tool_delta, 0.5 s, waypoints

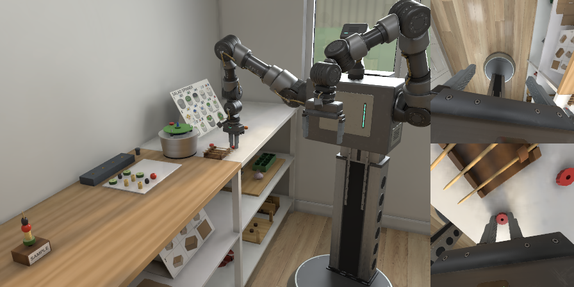R 68 726 1932, 0 100 0, -70 0 71, 24. L 337 443 1232, 0 100 0, -77 0 64, 110. Base. Camera 743, -1 34 94, 100 4 0

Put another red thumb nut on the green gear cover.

R517514414500500485476 L500500500 B500500500
